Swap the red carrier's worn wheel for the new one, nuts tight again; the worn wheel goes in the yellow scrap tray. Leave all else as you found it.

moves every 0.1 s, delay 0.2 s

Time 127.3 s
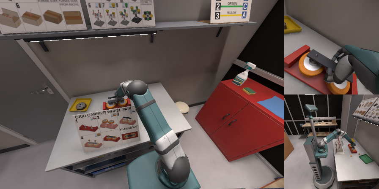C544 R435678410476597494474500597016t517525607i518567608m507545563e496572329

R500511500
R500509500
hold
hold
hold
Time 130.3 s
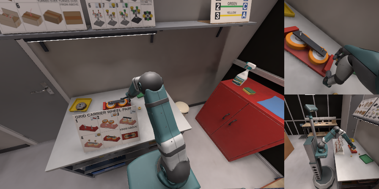C544 R466674405489599496473501596029t516517607i516578607m506544574e510558324

R543521495500500495500
R530525496500501496500
R517520498
R508510499
hold
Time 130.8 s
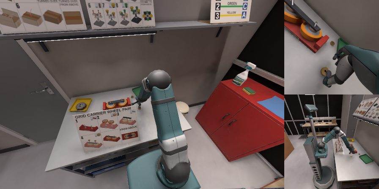C544 R492685401500600496473504596029t516517607i516578607m507544574e517559328

hold
hold
R500513501
R500526500
R501528500
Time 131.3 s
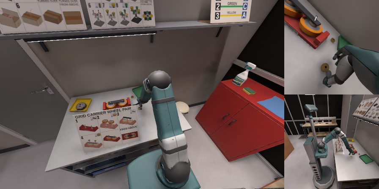C544 R495687401501600495474505596029t516517607i516578607m506544574e518560329

R501521500
R500511500500500500500
hold
hold
hold
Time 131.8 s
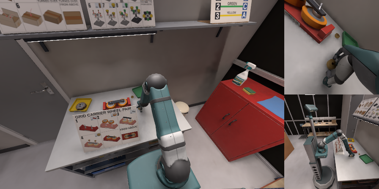C544 R495698401501600495474505596029t516517607i516578607m506544574e516567335

Rt501505499i501495500
hold
Rt501505500i500495500
Ri500495500
Ri500495500
Rt500501500i501495500
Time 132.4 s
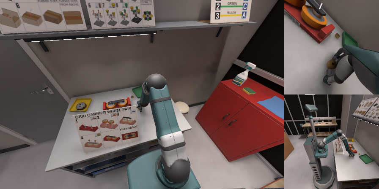C544 R495699401501600495474505596021t517522606i517573607m506544574e516567335

Rt500502500i500495500
Rt500504500i500500501
Rt500500499i500499499
Rt500503498i501497498m500500498
Rt500505498i501493497m500500497
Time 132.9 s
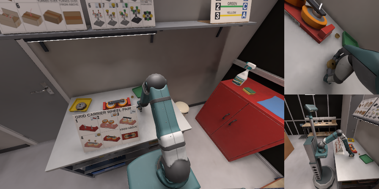C544 R495698401501600495474505596017t517524607i517568608m507544574e516567335

Rm500500497
R500497500t501506499i501492498m500500497
R500493500m500500497
R500487500t501507498m500500497
R500481500t500504498i501495498m500500497
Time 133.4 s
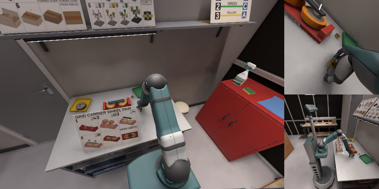C544 R495698401501600495474505596015t517525606i517566607m507544570e516567335

R500482500m500500497
R500491499i501494498m500500497
R500497500t500504498i501493497m500500497
Rt500505498i501492497m500500497
Rm500501498
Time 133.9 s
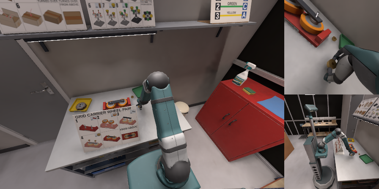C544 R495691401501600495474505596015t517526606i517567608m507544566e517562331

R493495502500498500500
R479487506500496500500m500501499
R467480510500494500500
R460475512500493500500
R456473513500493500500
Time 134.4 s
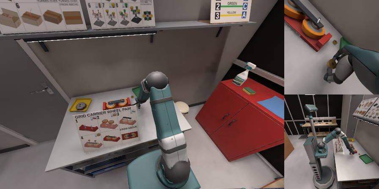C544 R489687402502600495470505595015t517526606i517567608m507545563e516562330

R454472513500493500500
R454473513500493500500
R454474513500494500500
R455480513500494501500
R459491511500495501500
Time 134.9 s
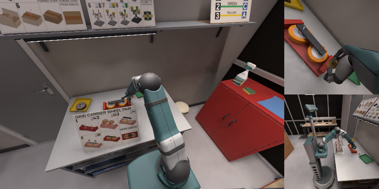C544 R465673410503600495457506590015t517526606i517567608m507545562e509561327

R470504508500496501500
R485514504
R496514500
R500507499
hold
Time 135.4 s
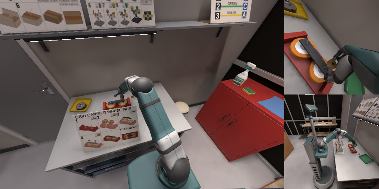C544 R450673414503600495452506587015t517526606i517567608m507545562e501568330

hold
R500499500
Ri502491496
hold
R500499500500500500500
hold
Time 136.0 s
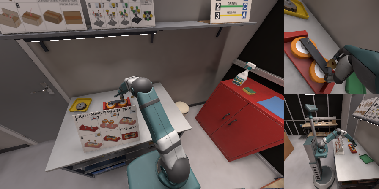C544 R450674414502600495452505587015t517526606i517567608m507545562e501569330

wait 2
R500501500
R500503499
R500505500
R501506501
R501506501
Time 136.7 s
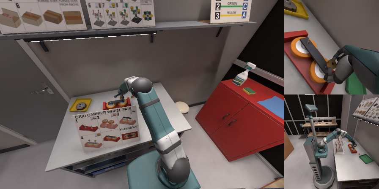C544 R450674414502600495452505587015t517526606i518567608m507545562e501569330

R500505500
hold
hold
hold
R500503500
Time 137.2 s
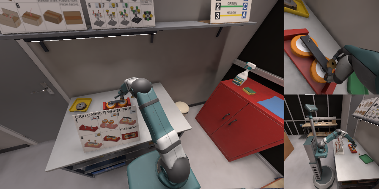C544 R450677414503600495452505587015t517526606i518567608m507545562e500571331

R500506500
R500505500
hold
hold
R500500500t500503499i500496498
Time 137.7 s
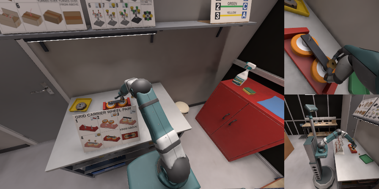C544 R450679414502600495452505587015t517526607i518566607m507545562e500572332

Rt500500499i500499500
Rt500498500i500502500
Rt500495501i500504500
Ri500504500
Rt500497500
Rt500499499i500502500m500499504
Ri499501500m500498507
Rt499501499i499501500m500499508
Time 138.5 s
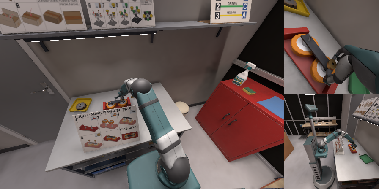C544 R450679414502600495452505587022t517521608i518571608m507545562e500572332

Rm500500506
Rm500500505
hold
hold
R501485501t500495501i499505500
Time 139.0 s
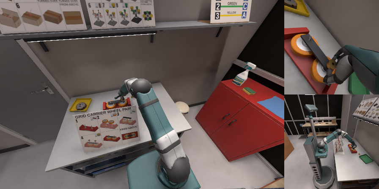C544 R450679414502600495452505587022t516521606i517572608m507544572e500572332

R505473505500501500500
R515482517500504500500
R525501530500506500500
R530516536500507500500
R529522535500506500500m500500501
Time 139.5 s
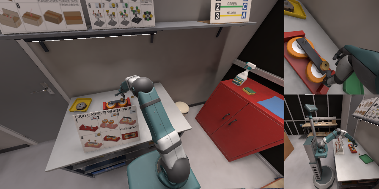C544 R451672416502600496453505588028t516517607i516577608m507543574e502569331

R529524532500506500500
R528524531501506500500
R524520528501505500500
R519515521501504500500
R511509511
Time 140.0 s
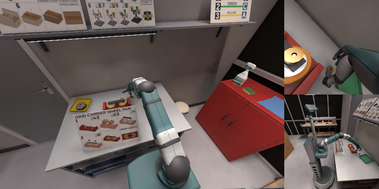C544 R468683436502600495465506593029t516516607i516577608m507543574e507583342

R505503504
hold
hold
R500513500
R500526500
